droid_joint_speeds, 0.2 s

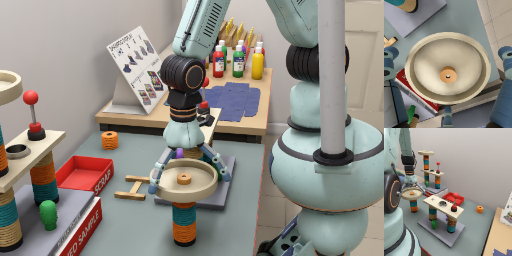R joints -51 22 125 -12 28 -66, 228 308 184, 0 0 -100, -61 80 0, 142, tips 0 -99 135, 87 50 135, -87 50 135. Torso joints 281. Base. Camera -96 1153 706, 31 -86 -40, -94 -34 0

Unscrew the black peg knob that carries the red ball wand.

[0.00, 0.00, 0.00, 0.00, 0.00, 0.00, 0.00, 0.000, 0.000, 0.000, 0.000, 0.000, 0.000, 0.000, 0.000, 0.000, 0.000, 0.000, 0.000, 0.00]
